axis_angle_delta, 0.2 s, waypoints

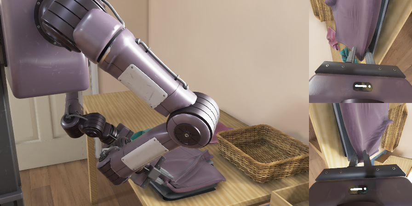R 362 -91 62, 74 2 -67, 67 3 74, 15. L 354 123 62, 74 3 -67, -67 -2 -74, 27. Base. Camera -92 -849 623, 45 83 -33, 88 -47 1

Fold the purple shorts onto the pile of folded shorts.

right position: 0.0 0.0 0.0; rotation: -0.29 -0.90 -0.33 0.2; gripper: 3.2
left position: 0.0 0.0 0.0; gripper: 3.3
base: 0.0 0.0 0.0
